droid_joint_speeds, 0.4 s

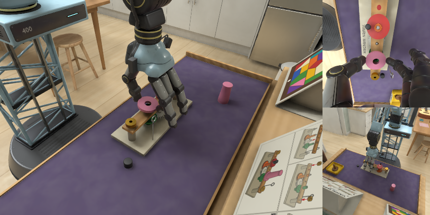R joints 10 34 3 107 -3 38 -1, 694 -83 912, 0 0 -100, 100 -8 1, 53, tips 0 -40 176, 30 95 176, 0 37 178, -30 98 175. Torso joints 492. Camera 934 -464 1277, -35 67 -65, 87 49 4

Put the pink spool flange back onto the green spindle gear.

[0.00, 0.01, 0.00, -0.01, 0.00, 0.00, 0.00, 0.75, 0.000, 0.000, 0.000, 0.000, 0.000, 0.000, 0.000, 0.000, 0.000, 0.000, 0.000, 0.000, 0.000]
